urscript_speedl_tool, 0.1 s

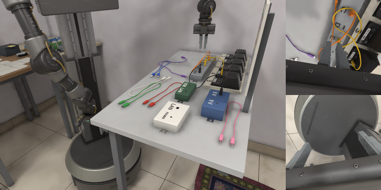R -333 733 912, -5 98 20, -94 -11 32, 110. L 330 299 1089, 2 100 0, 93 -2 -36, 12. Base. Camera 1239, -2 48 87, 100 4 0

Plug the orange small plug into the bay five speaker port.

speedl(in_tool([0.000, 0.000, 0.000, 0.00, 0.00, 0.00]), a=5) # right
rq_move(0) # right
speedl(in_tool([0.005, 0.008, 0.156, 0.03, 0.00, -0.45]), a=5) # left
rq_move(227) # left
set_base([0.000, 0.000, 0.00])
